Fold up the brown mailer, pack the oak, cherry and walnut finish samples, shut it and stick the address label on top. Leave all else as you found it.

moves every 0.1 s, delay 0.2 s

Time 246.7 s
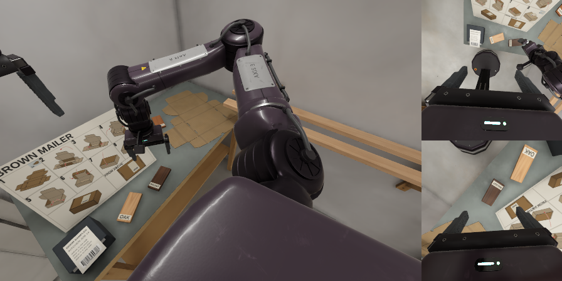C549 R447622339494600505405495468110e520534353 L427546292500600499550500587110e457483209 E440549

R500496504505496499500e495493498
Re496497499
R501498500
hold
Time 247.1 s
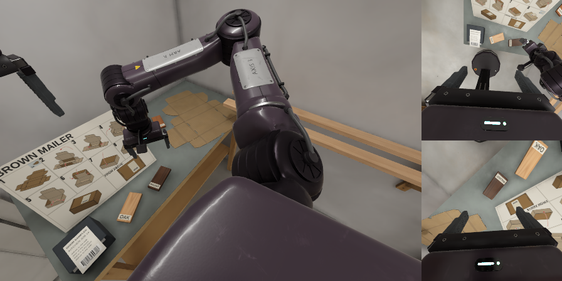C549 R446620342495599512408500460110e517530352 L427546292500600499549500587110e457482209 E440549

hold
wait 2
R500499498
R500499497
R501499497
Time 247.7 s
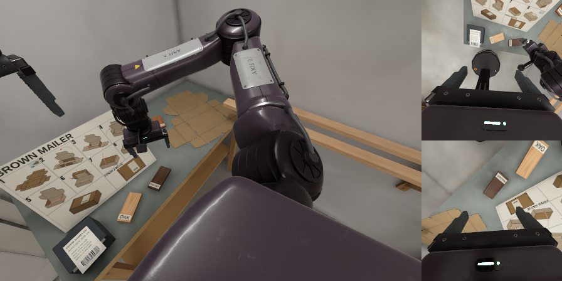C549 R446620342495599513408500461110e517530351 L427546292500600499549500587110e457482209 E440549

hold
hold
hold
B500498501
B501494502
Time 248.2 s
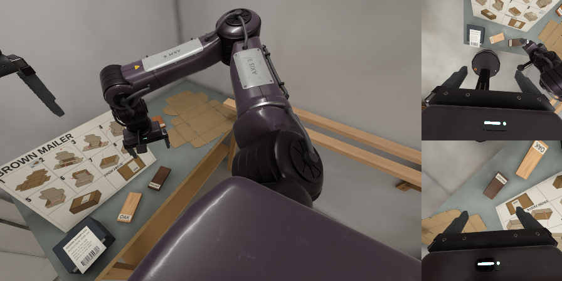C549 R446620341495599513408500461110e517530351 L427546292500600499549500587110e457482209 E440549

B502487504
B503480507
R501500501 B505474510
B506468512
